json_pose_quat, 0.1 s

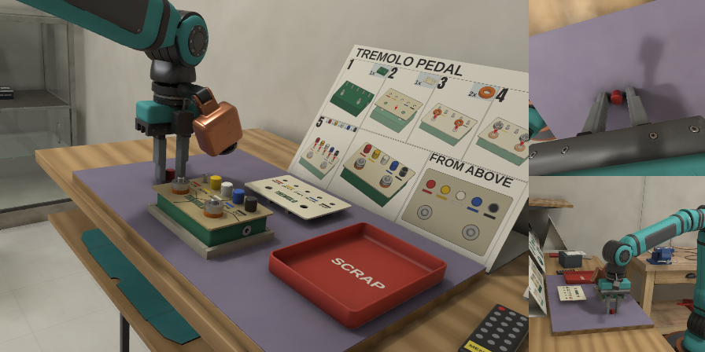R 628 332 33, 0 0 -100, 99 15 0, 28. Camera 354 -377 312, 52 78 -34, 85 -52 11
{"arm": {"position": [0.628, 0.332, 0.033], "rotation": [0.001, 0.653, 0.757, -0.001], "gripper": 0.028}}

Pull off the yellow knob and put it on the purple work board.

{"arm": {"position": [0.628, 0.331, 0.042]}}
